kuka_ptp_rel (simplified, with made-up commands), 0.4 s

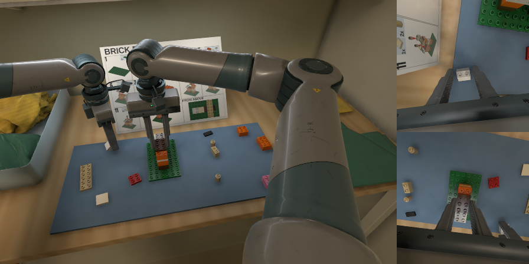R joints 90 30 -88 101 90 -92 65, 604 -115 93, 0 0 -100, -11 99 0, 31. L joints 92 16 -101 76 -86 80 -7, 691 52 30, 0 0 -100, -92 -39 0, 48. Torso joints 583. Camera 94 -183 585, 74 -7 -67, -10 -100 -1

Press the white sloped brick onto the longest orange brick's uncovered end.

R: PTP_REL {A1 0.02, A2 0.09, A3 0.00, A4 0.14, A5 -0.05, A6 -0.02, A7 0.12}
R: GRIP(43.9)
L: PTP_REL {A1 -0.02, A2 -0.06, A3 0.01, A4 -0.26, A5 0.16, A6 0.16, A7 -0.22}
L: GRIP(20.2)
